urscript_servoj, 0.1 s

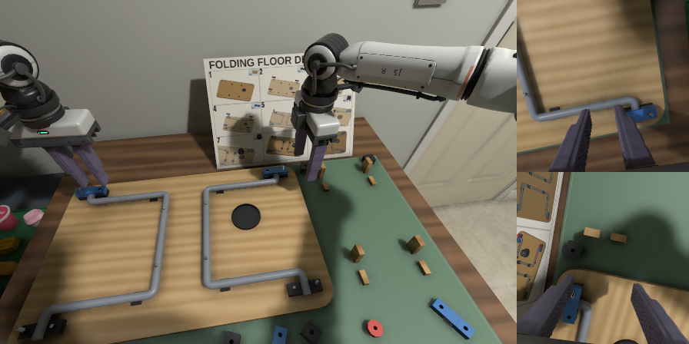R joints 92 31 -99 76 -87 82 -49, 551 -186 105, 1 0 -100, -100 -7 -1, 78. L joints 94 44 -99 78 -86 84 29, 549 300 127, 1 0 -100, 6 100 0, 32. Torso joints 373. Base. Camera 148 -11 541, 66 -10 -74, -14 -99 0
servoj([1.6017, 0.5368, -1.7344, 1.3334, -1.5137, 1.4299, -0.8499]) # right
rq_move(100) # right
servoj([1.6440, 0.7758, -1.7289, 1.3530, -1.5012, 1.4735, 0.5081]) # left
rq_move(192) # left
set_torso([0.373])
set_base([0.000, 0.000, 0.0000])

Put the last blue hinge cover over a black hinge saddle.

servoj([1.6056, 0.6613, -1.7420, 1.4953, -1.5281, 1.4249, -0.8650]) # right
servoj([1.6369, 0.7857, -1.7260, 1.5326, -1.5163, 1.4581, 0.6356]) # left
set_base([0.000, 0.000, -0.0002])
